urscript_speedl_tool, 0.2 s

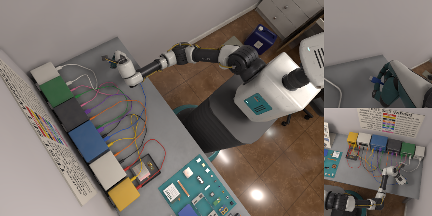R -87 1053 586, -41 91 6, 14 0 99, 4, tips 18 33 106, 18 59 108, 6 45 62, -10 43 55, -22 42 51. Base. Camera 1118, 18 94 30, 98 -18 0

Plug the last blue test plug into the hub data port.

speedl(in_tool([-0.001, -0.002, -0.002, 0.00, 0.00, 0.00]), a=5)
rq_move(255)
set_thumb([0.000, 0.000, 0.000])
set_index([0.000, 0.000, 0.000])
set_middle([0.000, 0.000, 0.000])
set_ring([0.000, 0.000, 0.000])
set_little([0.000, 0.000, 0.000])
set_base([0.000, -0.006, 0.00])
